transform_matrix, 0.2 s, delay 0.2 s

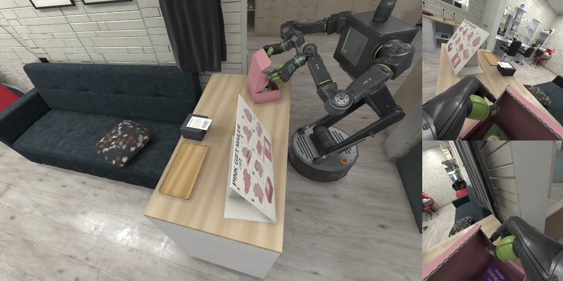R 563 -108 154, 73 37 -57, 45 -89 1, 0, tips 17 41 124, 16 58 127, 6 45 63, -10 42 56, -22 42 51. L 562 79 157, 72 -40 -57, -49 -87 0, 0, tips 18 -39 125, 16 -56 127, 6 -45 63, -10 -43 56, -22 -41 51. Base. Camera 852 985 761, 5 -65 -75, -99 7 -13
right matrix: 0.509 0.450 0.734 0.563 0.263 -0.893 0.365 -0.108 0.819 0.007 -0.573 0.154; gripper: 0.000; thumb: 0.017 0.041 0.124; index: 0.016 0.058 0.127; middle: 0.006 0.045 0.063; ring: -0.010 0.042 0.056; little: -0.022 0.042 0.051
left matrix: 0.498 -0.487 0.718 0.562 -0.282 -0.874 -0.397 0.079 0.820 -0.005 -0.572 0.157; gripper: 0.000; thumb: 0.018 -0.039 0.125; index: 0.016 -0.056 0.127; middle: 0.006 -0.045 0.063; ring: -0.010 -0.043 0.056; little: -0.022 -0.041 0.051
base: 0.000 0.000 0.000

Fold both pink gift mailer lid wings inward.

right matrix: 0.515 0.469 0.718 0.542 0.277 -0.883 0.379 -0.100 0.811 0.004 -0.584 0.129; thumb: 0.017 0.049 0.122; index: 0.018 0.043 0.121; ring: -0.010 0.043 0.055; little: -0.021 0.041 0.052
left matrix: 0.507 -0.503 0.700 0.540 -0.295 -0.864 -0.407 0.075 0.810 0.000 -0.587 0.125; thumb: 0.015 -0.047 0.121; index: 0.018 -0.040 0.122; ring: -0.011 -0.043 0.056; little: -0.021 -0.041 0.052
